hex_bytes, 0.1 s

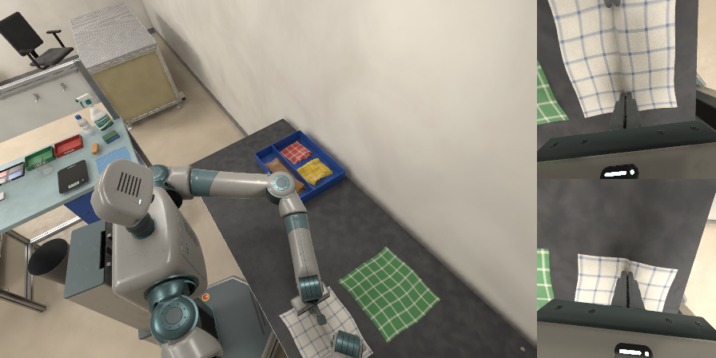R 92 1136 119, 0 100 0, -89 0 -46, 2. L 9 1136 282, 0 100 0, -89 0 -46, 2. Base. Camera 1150, -10 77 63, 99 13 0

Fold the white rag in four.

8017FF7C1800800800FF88007FE7C0800800800FFF800800800
